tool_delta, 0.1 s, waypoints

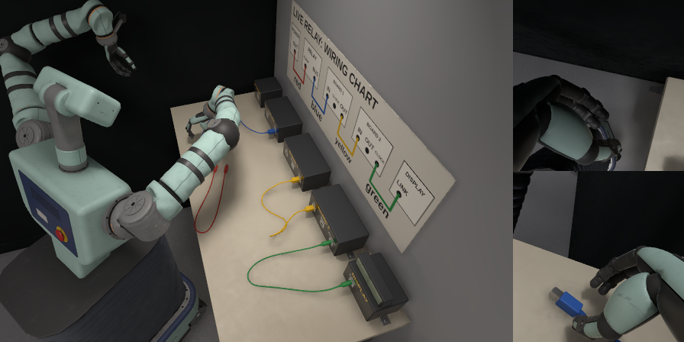R -235 883 926, -7 99 -15, -98 -5 17, 36, tips 13 15 104, 18 63 105, 4 64 105. L -460 655 1037, 63 76 -14, 73 -65 -20, 24, tips 13 -21 105, 18 -58 105, 3 -58 106. Base. Camera 926, -1 76 65, 100 1 0

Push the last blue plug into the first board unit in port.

R499500508500499499496t500500500i500498500m500498500 L499501500500500501500t500501500m500500500 B500500500
